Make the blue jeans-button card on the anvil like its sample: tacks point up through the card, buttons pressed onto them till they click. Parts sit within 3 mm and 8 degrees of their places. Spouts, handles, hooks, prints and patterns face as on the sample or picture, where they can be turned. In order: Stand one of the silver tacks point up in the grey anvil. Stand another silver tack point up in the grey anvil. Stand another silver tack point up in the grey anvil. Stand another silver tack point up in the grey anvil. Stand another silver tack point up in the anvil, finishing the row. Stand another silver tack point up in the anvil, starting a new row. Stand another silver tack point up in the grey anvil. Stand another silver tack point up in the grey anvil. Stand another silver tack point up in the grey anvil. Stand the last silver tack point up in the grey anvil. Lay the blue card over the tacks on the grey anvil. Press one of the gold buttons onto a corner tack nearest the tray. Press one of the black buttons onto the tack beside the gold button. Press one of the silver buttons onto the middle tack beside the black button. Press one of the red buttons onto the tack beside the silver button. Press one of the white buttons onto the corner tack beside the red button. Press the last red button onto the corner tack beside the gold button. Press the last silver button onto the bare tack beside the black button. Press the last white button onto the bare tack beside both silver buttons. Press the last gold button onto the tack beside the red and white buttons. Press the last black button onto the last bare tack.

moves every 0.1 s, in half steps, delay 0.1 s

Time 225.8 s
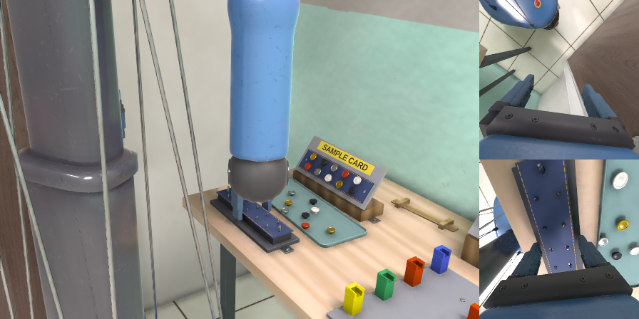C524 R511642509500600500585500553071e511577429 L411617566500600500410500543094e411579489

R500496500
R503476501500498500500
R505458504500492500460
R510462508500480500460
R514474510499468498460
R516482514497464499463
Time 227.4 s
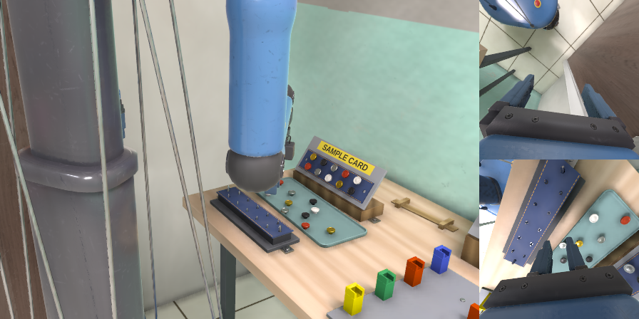C524 R524631519500600500521500598029e510579441 L411617566500600500410500543094e411579489

R523502518502462499500
R522502517502464499500
R522504517499464498500
R521506518499462498500
R520510516500462500500
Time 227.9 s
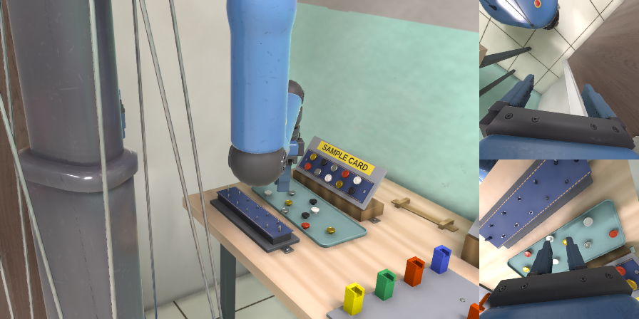C524 R530632524500600500485500599029e511579446 L411617566500600500410500543094e411579489

R518514514500464500500
R515516512500464500500
R511516510500468500500
R506516506500476500500
R503518501500486500500
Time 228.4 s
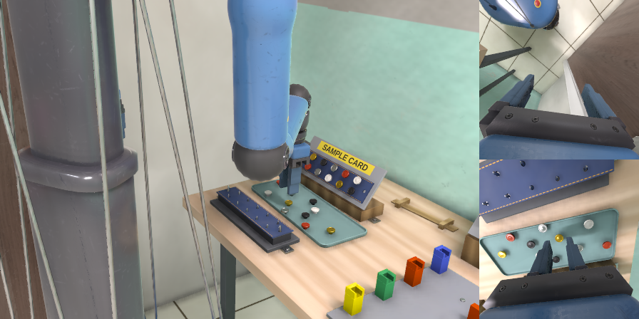C524 R535636528500600500452500588029e513579451 L411617566500600500410500543094e411579489

R502518499
R499510498
hold
R500500500
hold
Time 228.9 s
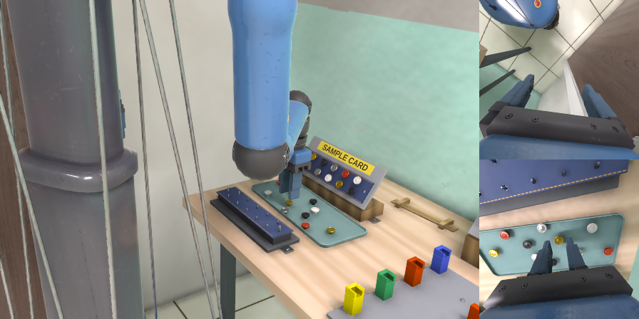C524 R535639528500600500447500585029e513579451 L411617566500600500410500543094e411579489

hold
R500516500
R500532500
R500530500
R500520500
R500510500
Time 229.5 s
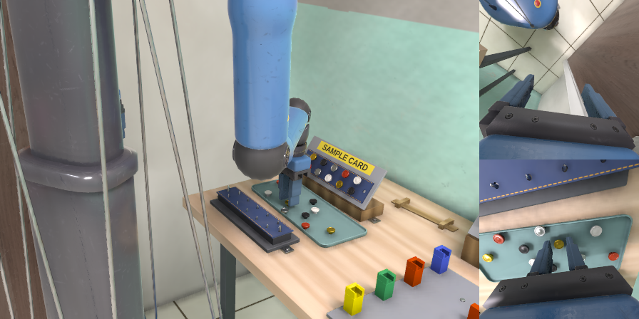C524 R535645528500600499447500585029e513579452 L411617566500600500410500543094e411579489

hold
hold
R500500500500498500471
hold
hold
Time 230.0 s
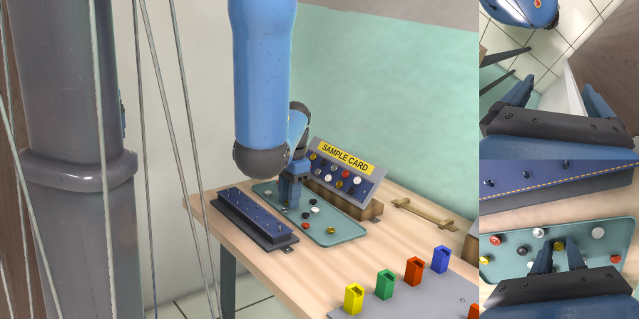C524 R535646528500600500446500584029e513579452 L411617566500600500410500543094e411579489

R500498500
hold
hold
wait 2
R499478498
R494454499
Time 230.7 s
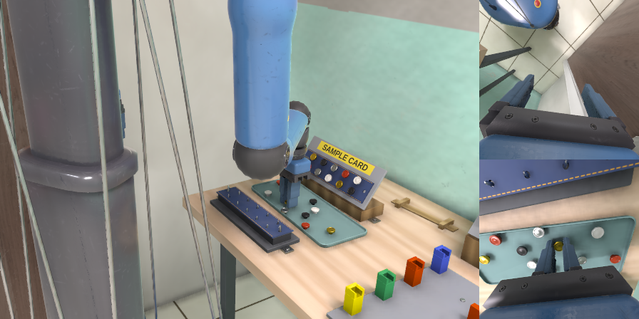C524 R535646528500600500446500584018e513579452 L411617566500600500410500543094e411579489

R474440500
R451438500
R430454501
R415476504
R411492504
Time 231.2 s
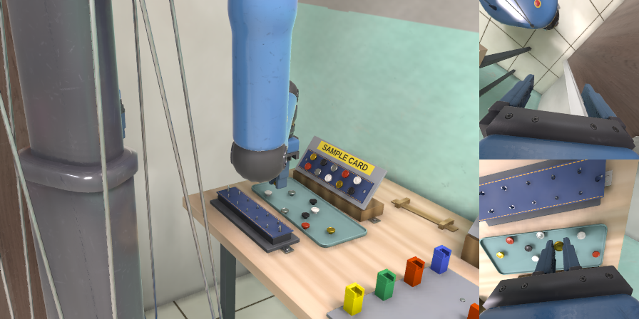C524 R525632528500600500446500584018e512579449 L411617566500600500410500543094e411579489

R416502501
R432512500
R451518500
R472520501
R488518500
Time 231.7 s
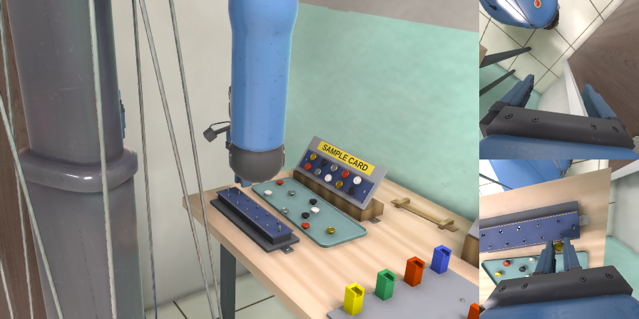C524 R505633528500600499447501584018e511579449 L411617566500600500410500543094e411579489

hold
R500502500
hold
hold
hold
R502506499
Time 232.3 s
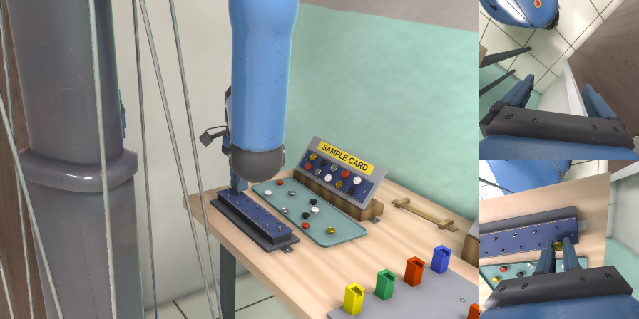C524 R503635528500600500446500584018e510579449 L411617566500600500410500543094e411579489

R502512499
R500518500
R500520500
R500520500
R501522497
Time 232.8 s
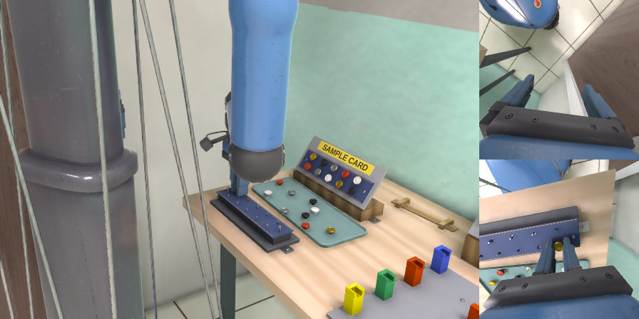C524 R503639528500600500446500584018e511579449 L411616566500600500410500543094e411579489

R501524497
hold
hold
hold
hold
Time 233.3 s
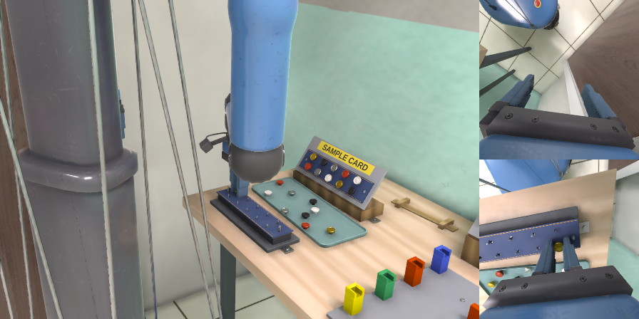C524 R503639528500600500446500584019e510579449 L411617566500600500410500543094e411579489

hold
R502506499
R502496499500500500510
R502494499
R500494500
hold
